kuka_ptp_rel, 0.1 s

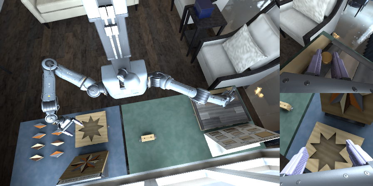R joints 49 134 -49 131 -40 45 -89, 293 -436 219, 35 45 -82, 56 -80 -20, 94. L joints 111 43 131 73 -18 13 63, 170 931 59, -41 71 -58, 86 50 0, 26. Torso joints 307. Base. Camera 582 48 1331, -41 4 -91, 17 98 -4

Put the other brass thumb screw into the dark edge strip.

R: PTP_REL {A1 -0.04, A2 -0.01, A3 0.03, A4 -0.06, A5 -0.01, A6 0.02, A7 -0.03}
L: PTP_REL {A1 -0.04, A2 -0.11, A3 0.11, A4 0.09, A5 -0.07, A6 0.01, A7 0.08}
L: GRIP(0.0)
